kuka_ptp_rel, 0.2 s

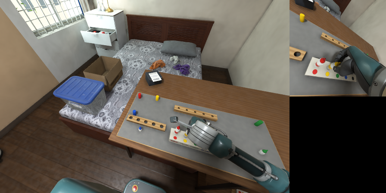R joints 41 50 -66 133 19 -96 84, 427 -126 900, 2 0 -100, 97 -25 2, 9, tips 14 33 125, 24 57 124, 6 55 122, -10 43 56, -22 42 51. Torso joints 728. Base. Camera 123 21 1448, 63 20 -75, 31 -95 0

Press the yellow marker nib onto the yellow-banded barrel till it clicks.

PTP_REL {A1 0.29, A2 -0.10, A3 0.28, A4 0.26, A5 0.42, A6 -0.49, A7 -0.12}
GRIP(0.0)
SET_thumb({thumb_x 0.4, thumb_y 1.9, thumb_z -0.9})
SET_index({index_x -0.5, index_y -1.4, index_z -0.3})
